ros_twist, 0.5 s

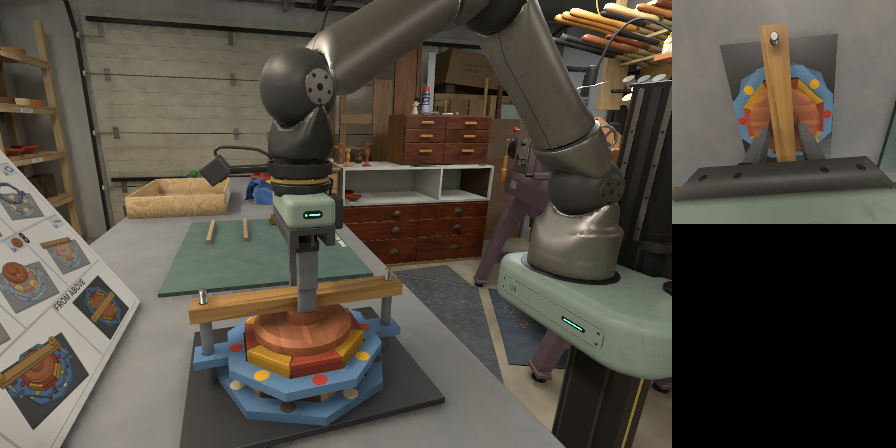R 590 140 105, 0 0 -100, 6 -100 0, 40. Base. Camera 646 517 293, -24 -93 -27, -97 24 1

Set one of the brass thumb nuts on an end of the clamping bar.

twist: {linear: {x: 0.000, y: 0.000, z: 0.024}, angular: {x: 0.00, y: 0.00, z: 0.00}}
gripper: {position: 0.040}
cmd_vel: {linear: {x: 0.000, y: 0.000}, angular: {z: 0.000}}
